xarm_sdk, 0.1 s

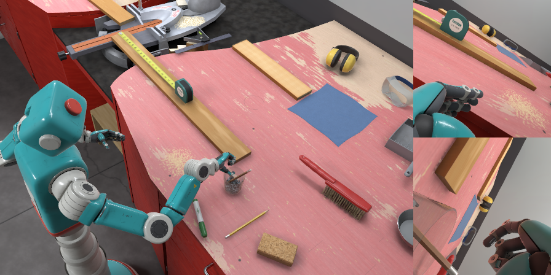R 509 -243 1033, 64 -56 -52, 69 72 6, 22, tips 10 9 72, 10 53 73, 4 29 49, -7 27 43, -14 26 39. L 261 115 978, 31 -94 -11, -94 -33 13, 63, tips 10 8 81, 14 -69 82, 3 -70 83, -8 -70 80, -19 -69 68. Camera -56 -766 2052, 42 50 -76, 80 -60 4
right.set_servo_cartesian([508.6, -242.7, 1032.6, 173.0, 58.3, 130.4])
right.set_gripper_position(299)
right.move_thumb(10.1, 8.6, 72.1)
right.move_index(10.3, 53.1, 72.9)
right.move_middle(4.2, 28.6, 48.7)
right.move_ring(-6.7, 27.0, 43.1)
right.move_little(-13.8, 25.8, 38.9)
left.set_servo_cartesian([260.9, 115.1, 978.0, 130.3, -80.3, -21.5])
left.set_gripper_position(850)
left.move_thumb(9.9, 7.6, 81.3)
left.move_index(13.9, -69.4, 82.1)
left.move_middle(2.6, -69.7, 82.7)
left.move_ring(-8.3, -70.2, 80.2)
left.move_little(-18.6, -68.6, 67.6)

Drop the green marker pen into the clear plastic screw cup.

right.set_servo_cartesian([491.1, -238.4, 1037.7, 171.5, 56.7, 124.7])
right.set_gripper_position(303)
right.move_thumb(10.1, 8.4, 72.1)
right.move_index(10.4, 53.3, 72.8)
right.move_middle(4.2, 28.6, 48.8)
right.move_little(-14.4, 25.8, 38.4)
left.set_servo_cartesian([260.8, 115.2, 978.0, 130.4, -80.3, -21.6])
